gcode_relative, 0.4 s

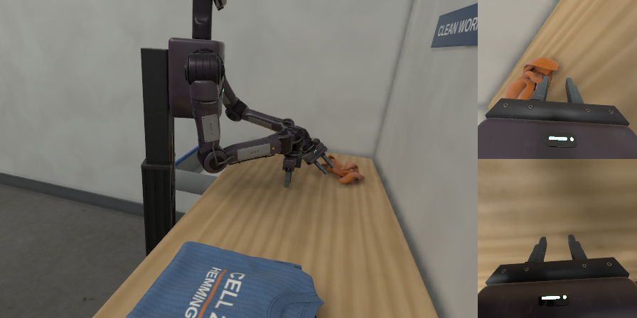R 432 -47 851, 0 -1 -100, 36 93 -1, 44. L 658 85 864, 69 -32 -65, -73 -36 -58, 34. Base. Camera 112 -1152 1372, 9 93 -36, 100 -7 7

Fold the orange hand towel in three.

T2 G91 G1 X8.5 Y-6.0 Z-5.1 A12.2 B-5.7 C-10.6 S33.8
